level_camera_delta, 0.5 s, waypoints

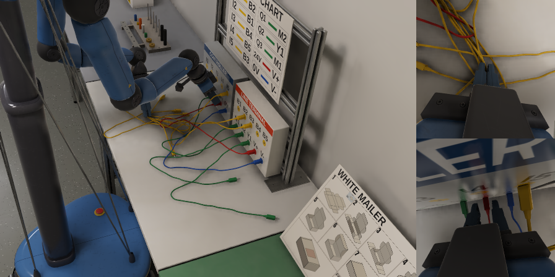R 78 1090 1526, 46 87 19, 38 0 -93, 26. L -181 1158 1503, 21 81 -55, -94 0 -35, 5. Base. Camera 1182, 3 65 76, 100 -5 0

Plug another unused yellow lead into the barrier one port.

R405503501486493531500 L499500500500500500495 B500500500
